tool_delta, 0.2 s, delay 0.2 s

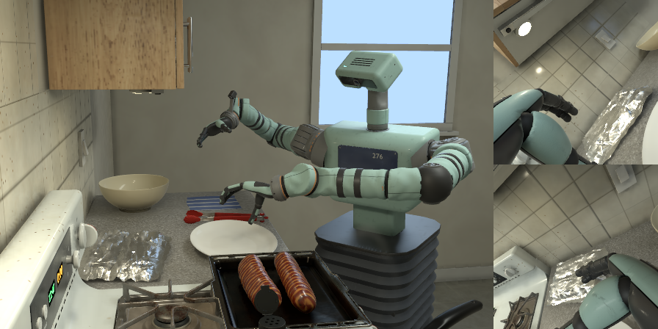R -99 262 1685, 10 24 -97, -92 38 0, 81, tips 13 -10 103, 18 89 104, 3 90 105. L -20 402 1359, -54 83 13, 81 56 -20, 75, tips 13 4 105, 18 -83 105, 3 -83 105. Camera 562, 0 20 98, 100 -1 0

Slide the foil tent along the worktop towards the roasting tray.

R439578542488468482500t500500500i500500500 L500500500500500500499t500500500i500500501m500500500
